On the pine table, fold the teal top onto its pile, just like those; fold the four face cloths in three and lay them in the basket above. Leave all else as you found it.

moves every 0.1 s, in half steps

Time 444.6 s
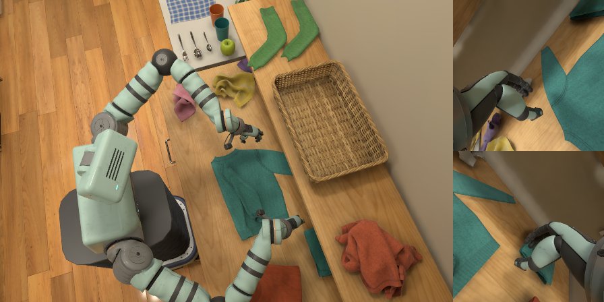C568 R547801298500600500592500538034t513516605i518563605m503562605e484771228 L515793379500600500401500484039t512487604i518434605m503434605e438728426

R499510517 L543526489500496500500m500496500
R499512517 L548528487500496500500
R498516519 L551530486501494498500
R497520521 L551534486501494498500
R497524521 L553538485501494498500
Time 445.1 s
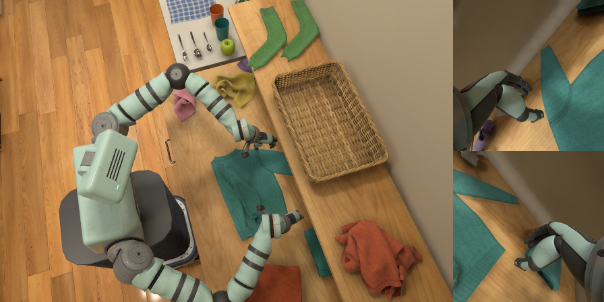C568 R547806303500600500592500538034t513516605i518563605m503562605e485774232 L529803375499600500402499479044t512489604i518432605m503432605e448735416

R500526520 L554542483499494497500
R502528519 L551542484499494497500
R500528520 L551542486501494498500
R499530517 L545542488501496498500
R500532515 L539540487501496498500
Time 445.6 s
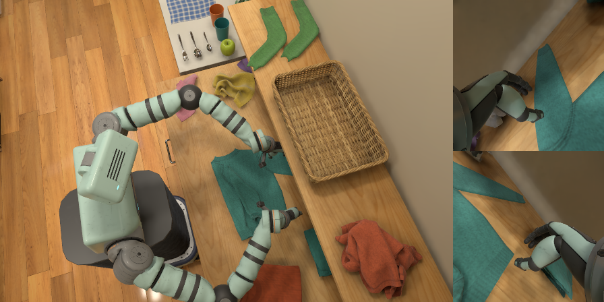C568 R548815308500600500592500538034t513516605i518563605m503562605e485779237 L543815371499600500403499474045t512489604i518432605m503432605e458748403

R500532513 L534536489501496498500
R501528512 L528530491
R498514508 L515518496499498497500
hold
L496496500501500498500
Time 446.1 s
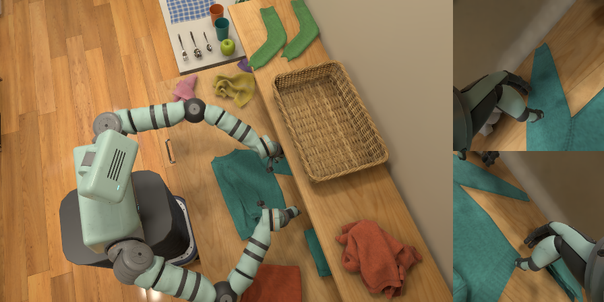C568 R548821310500600500592500538034t513516605i518563605m503562605e485783239 L549821369500600500404500472045t512489604i518432605m503432605e461756394

hold
R497500501 L495498502
R499510502 L497508503
R499518502 L497520501
R499522502 L496524500
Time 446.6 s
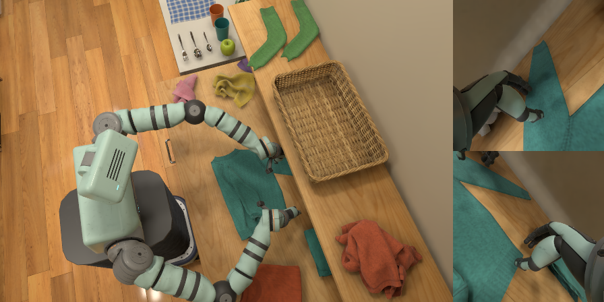C568 R549824310500600500592500538034t513516605i518563605m503562605e485784240 L549824369500600500404500472045t512489604i518432605m503432605e461758393

R499522502 L496520500
R497518501 L496518500
R497514501 L496514500
R497510501 L497510503
R497508501 L497506503
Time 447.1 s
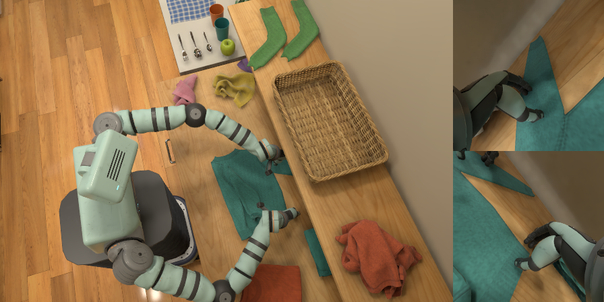C568 R549829310500600500592500538034t513516605i518563605m503562605e484787240 L549829369500600500404500472045t512489604i518432605m503432605e461762392

R497504501 L496504500
R497504501
hold
hold
R498504499t501502500i500497500m500497500 L496502500t500496500i500503500m500503500
R496504498t501504500i500494500m500495500 L494502499t500494500i500505500m500505500
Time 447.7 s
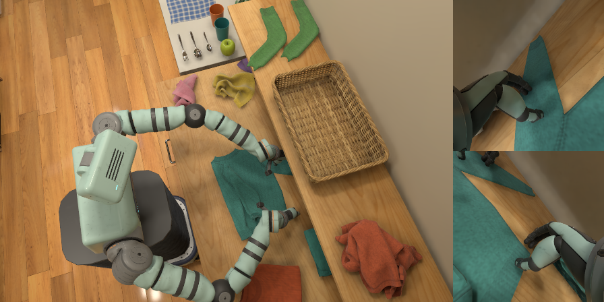C568 R549829311500600500592500538033t512516604i518563605m503562605e484787241 L549829369500600500404500472045t512489604i518432605m503432605e461762392

R494504499m500495500 L492502498e501496498
R494504499t500504500i500494500m500495500 L492502498t500495500i500505500m500505500
Ri500494500m500495500 L493502501t501496500i500505500m500504500
R496502498t501503501i500494500m500495500 L493502501t501496500i500505500m500504500
Ri500494500m500495500 L494502499t500496500i500505500m500504500
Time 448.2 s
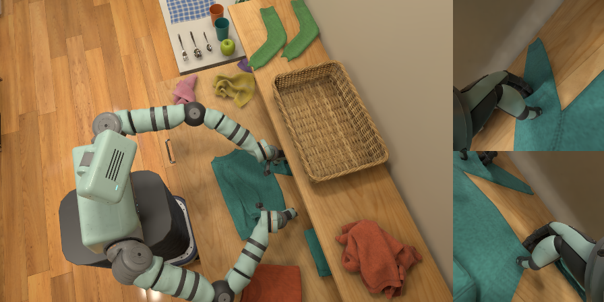C568 R548829310500600500592500538020t512521604i518553606m503554605e484787240 L547829369500600500404500472032t513483604i518439605m503439605e461760393

R495504497t501504500i500494500m500495500 L494502499t500496500i500505500m500504500
R495504497t501506500i500494500m500495500 L494502499t500496500i500505500m500504500
R496504498i500493500m500495500 L494502499t500495500i500506500m500504500
R496504500t500505500i500493499m500495500 L494502499t500495500i500506500m500504501
R496504500t500506500i500493498m500495500 L493502501t500495500i500506500m500504501
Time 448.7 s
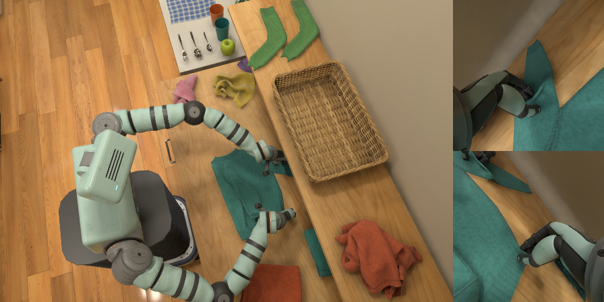C568 R547829310500600500592500538007t512526605i518544606m503546606e483787239 L546829368500600500404500472020t512478605i518446606m503445605e461760394

Rt500506500i500494498m500494500 L493504501t500495500i500506500m500505500
Rt501502500m500494500 L494504499t500495500i500506500m500506500
Rt501504499i499500500m500497499 L494504499t500494500i500507500m500505500
Rt502520493i498491496m501494496 L494504499t500494500i500507500m500505500
Rt504534484i497481490m501490493 Lt500494500i500507499m500505500
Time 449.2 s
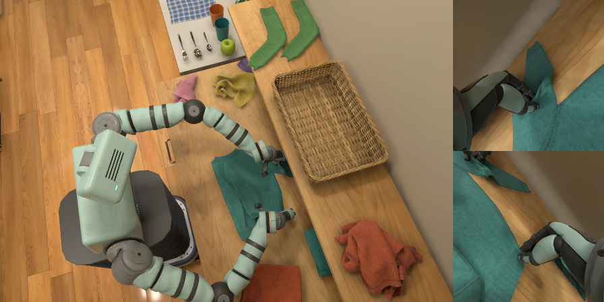C568 R546829310500600500592500538000t512528605i517540605m503541605e483787239 L545829368500600500404500472006t512472605i518454606m504453605e460759394

Rt507542474i498474483m501486491 Lt500493500i500508498m500505500
Lt501492499m500506500
Lt501497499m500506500
Rt506541474 Lt501493498i499503499m500503499
Ri497474483 Lt502477492i498513494m501506496
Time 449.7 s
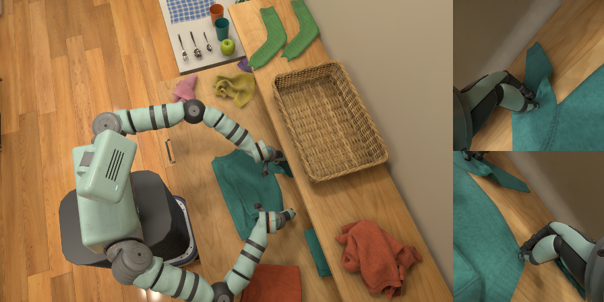C568 R546829310500600500592500538000t513530605i517540605m504540605e483787239 L545829368500600500404500472001t512472606i519458606m503458606e460759394

Lt505462482i496522488m501510493
L497504503t508454471i497529481m501514490
Lm501515491
hold
Li496529482m501513492
hold
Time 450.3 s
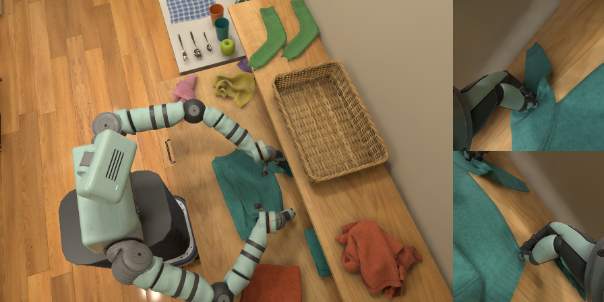C568 R546829310500600500592500538000t513530605i518540605m504540605e483787239 L545829368500600500404500472000t512469605i518458606m504459605e460759395

hold
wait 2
R497500501 L496492500
R496496500501502498500 L492482498
R494492499502502496500 L490472498
R492488498502500496500 L488466497
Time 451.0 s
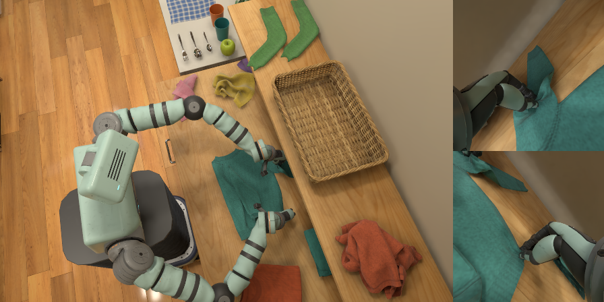C568 R546829310501600501593499538000t512531604i518540605m504539604e483787238 L544825367500600500404500472000t512469605i518458606m504459605e460756397

R492486498502500496500 L484466497
R494486499503500495500m501487492 L483468494
R492488498503500495500i496474483 L483470494
R492490498501500494500t508537476 L481470493
R492490498501500494500m502484489 L477468492
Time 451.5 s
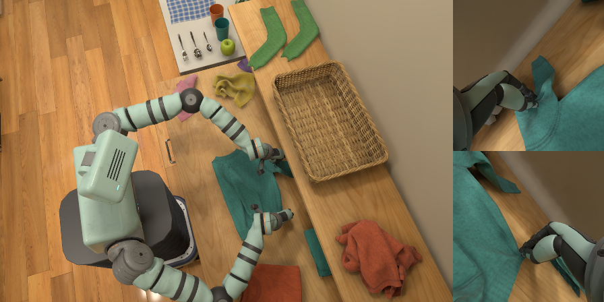C568 R545826309506600502592493538000t510537603i518537604m503543607e482787235 L540817366500600500404500472000t512469605i518458606m504459605e459749400

R490490498503500493500t508536477m502482489 L474468490500498500500
R490490498504500491500 L469468490e495472506
R490492498504500491500 L466472489499498502500e493472506
R488492497504500491500i496476483m502481488 L466476489499498502500e493476506
R488494497505500489500t509535476 L464480488500498500500
